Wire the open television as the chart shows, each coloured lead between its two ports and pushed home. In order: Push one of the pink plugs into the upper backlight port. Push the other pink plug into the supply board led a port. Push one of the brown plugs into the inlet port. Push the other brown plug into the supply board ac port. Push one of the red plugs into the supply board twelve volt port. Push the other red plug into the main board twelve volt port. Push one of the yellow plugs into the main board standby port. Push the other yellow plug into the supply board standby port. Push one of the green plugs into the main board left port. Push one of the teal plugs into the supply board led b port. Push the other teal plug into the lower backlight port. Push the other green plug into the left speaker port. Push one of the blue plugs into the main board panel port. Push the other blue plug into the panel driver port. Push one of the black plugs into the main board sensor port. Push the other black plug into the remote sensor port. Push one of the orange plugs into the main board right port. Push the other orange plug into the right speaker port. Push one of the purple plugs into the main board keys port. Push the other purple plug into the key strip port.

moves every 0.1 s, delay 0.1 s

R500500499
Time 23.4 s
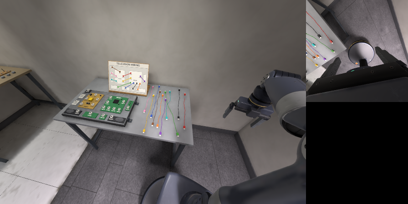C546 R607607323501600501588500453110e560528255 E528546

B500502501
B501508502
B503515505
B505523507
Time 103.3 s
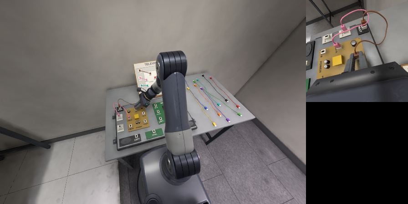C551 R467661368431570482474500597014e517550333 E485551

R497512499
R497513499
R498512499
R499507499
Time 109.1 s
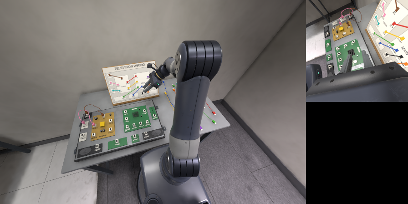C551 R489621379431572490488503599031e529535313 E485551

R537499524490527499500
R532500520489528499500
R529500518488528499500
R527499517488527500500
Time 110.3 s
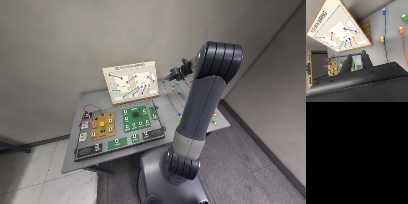C551 R530621405441573535581550531031e543536314 E485551

R529500518490527508500
R529499518491527508500
R529499518491527509500
R529500518492527510500
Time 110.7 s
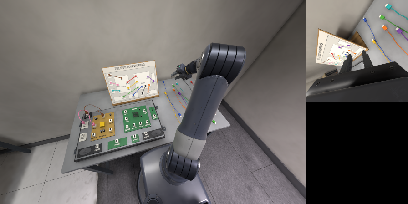C551 R542621413449572546578562489031e547538315 E485551

R530500519492527511500
R529499518492527511500
R530499518493527512500
R530499518494526513500
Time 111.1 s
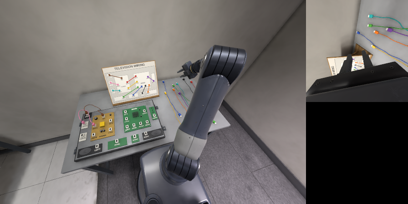C551 R555621421458571557554570453031e550540318 E485551

R530500519495526513500
R530500519496526513500
R530499519496526514500
R530499519497526516500
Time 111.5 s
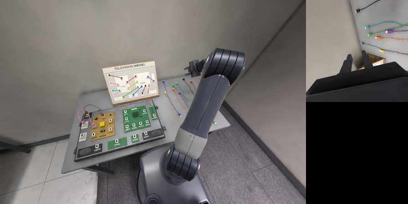C551 R569621430468568566516573433031e555544322 E485551

R530500518497526516500
R530500518498525516500
R531501519499525517500
R530504519500524518500
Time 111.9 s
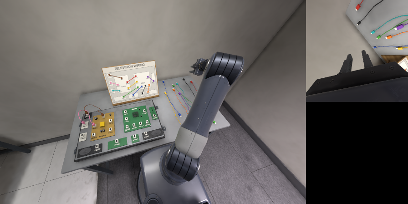C551 R582621438479564574471568433031e559549326 E485551

R529507518500524518500
R528512517499523518500
R526517516499523519500
R522522513499523520500
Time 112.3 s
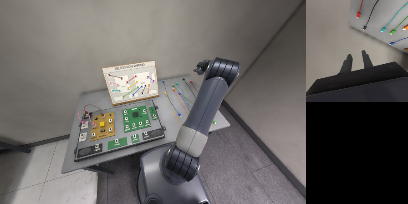C551 R595626447489560579432554450031e564556331 E485551

R519526511499522521500
R515530509499521521500
R512534507498521521500
R510542506498521521500
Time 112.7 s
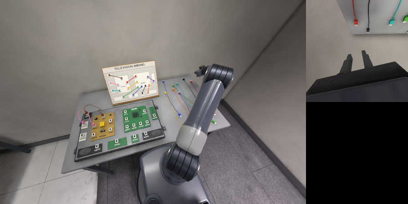C551 R603638452496559580406526476031e568566337 E485551

R510548506498519519500
R509550508498513514500
R507544508499507507500
R504531506500503503500
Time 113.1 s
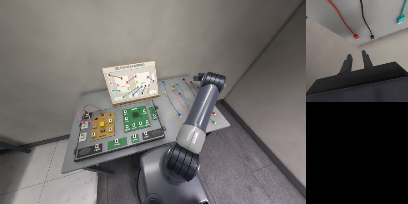C551 R607659455500561579400501499031e571580344 E485551

R501515504500501501500
R500505502
R499501500
hold
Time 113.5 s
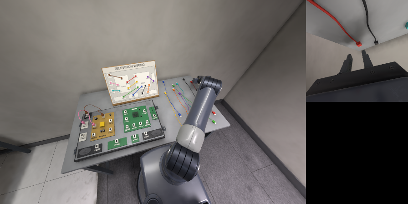C551 R608666457500562579400499501031e573589346 E485551

hold
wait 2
R499498499
R498497499
hold
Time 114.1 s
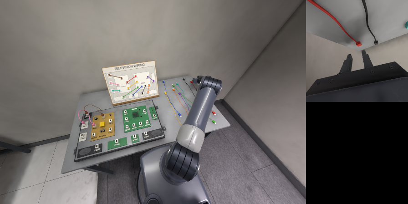C551 R608666457500562579400500501031e572588346 E485551

hold
hold
R497506506504494500500
R494512513507488500500
R494515514509486500500
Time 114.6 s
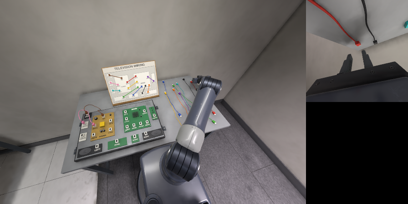C551 R607667459497560580400500497031e573590347 E485551

R494514512509487501500
R496514508506491501500
R497513506
R498511504501499500500
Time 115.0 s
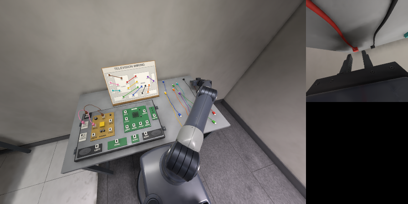C551 R605674464482551584402500479031e577608348 E485551

R498508503
R499504501
hold
hold
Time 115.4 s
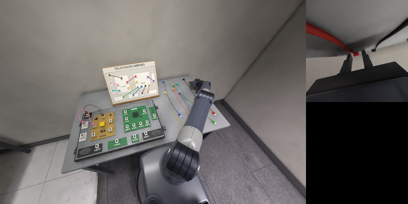C551 R605677466481550585402501478031e577614349 E485551

R499502500500500501469
hold
hold
hold
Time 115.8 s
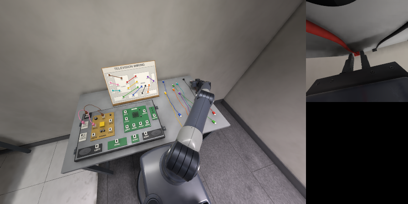C551 R605677466481549585402500478017e577615349 E485551

hold
hold
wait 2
R496488498
R494471497499499499500
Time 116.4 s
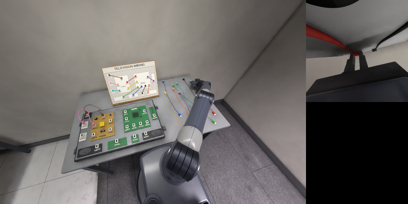C551 R605677466481549585402500478014e577615349 E485551

R493449496500498497500
R489440491500496494500
R484436484501493490500
R480440477501490487500
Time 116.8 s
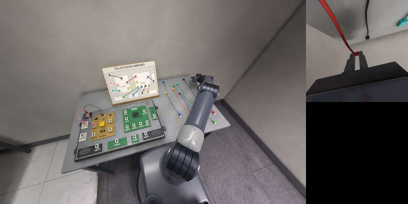C551 R602659464481550584403505475014e575595347 E485551

R475455467499488486500
R470470457496486485500
R467484449495484483500
R465493443496482482500
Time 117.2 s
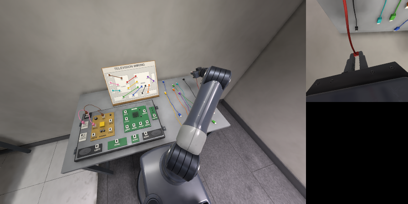C551 R591638450478556580412524459014e568567338 E485551

R463498440496480482500
R463500439496478483500
R463501439497477483500
R463501439498477483500
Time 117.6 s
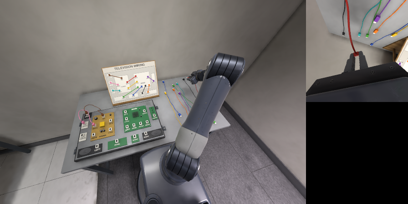C551 R576637425473567570437542435014e559548324 E485551

R463501440499477484500
R463500439500475484500
R464500439501474485500
R464501440502474486500
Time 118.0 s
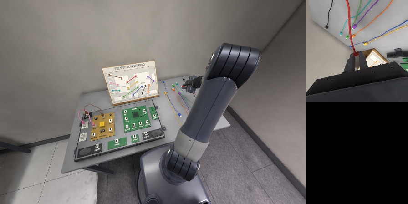C551 R559637399469575559475553419014e550535309 E485551

R463501440503473486500
R463500440504473486500
R464500439505472486500
R464501441505471486500
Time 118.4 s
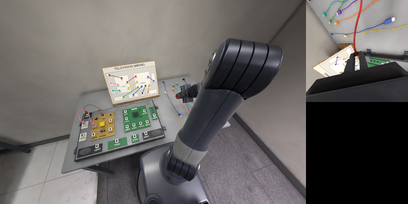C551 R543637373465579550520558421014e541528293 E485551

R464501446506470487500
R463500452507469488500
R462500462508469490500
R462500472508470492500
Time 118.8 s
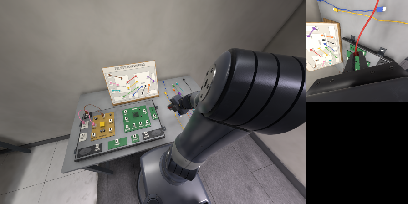C551 R527637349461583541562556446014e532524274 E485551

R462500481507470493500
R463500488507469493500
R463500493507469494500
R462500497507469495500
